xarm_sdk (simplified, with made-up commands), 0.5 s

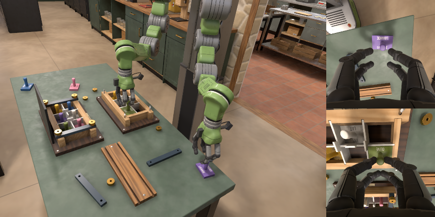R 428 79 106, 0 0 -100, 0 100 0, 13, tips 19 -15 146, 18 14 146, -18 6 144, -18 -6 144. L 316 512 88, 0 0 -100, 23 97 0, 33, tips 19 24 147, 18 -25 147, -18 -24 146, -18 25 146. Base. Camera 838 912 697, -51 -66 -55, -82 56 9
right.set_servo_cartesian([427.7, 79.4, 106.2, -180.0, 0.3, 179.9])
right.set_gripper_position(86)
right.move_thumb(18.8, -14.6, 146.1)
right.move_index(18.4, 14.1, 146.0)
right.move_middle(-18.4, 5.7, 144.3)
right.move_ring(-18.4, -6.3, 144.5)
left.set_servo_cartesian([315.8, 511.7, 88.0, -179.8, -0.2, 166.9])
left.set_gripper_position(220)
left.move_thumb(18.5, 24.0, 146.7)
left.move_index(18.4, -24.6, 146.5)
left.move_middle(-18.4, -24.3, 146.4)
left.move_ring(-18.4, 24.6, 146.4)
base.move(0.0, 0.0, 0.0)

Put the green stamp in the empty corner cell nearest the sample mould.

right.set_servo_cartesian([427.9, 79.7, 77.6, -179.9, 0.1, 180.1])
right.set_gripper_position(0)
right.move_thumb(18.8, -10.6, 144.6)
right.move_index(18.9, 8.6, 144.0)
right.move_middle(-18.4, 2.2, 142.8)
right.move_ring(-18.4, -2.8, 143.0)
left.set_servo_cartesian([314.9, 517.8, 61.8, -180.3, -0.1, 167.7])
left.set_gripper_position(130)
left.move_thumb(18.5, 17.8, 146.8)
left.move_index(18.4, -17.8, 146.6)
left.move_middle(-18.4, -18.1, 146.4)
left.move_ring(-18.4, 18.1, 146.5)
base.move(0.0, 0.1, 0.0)
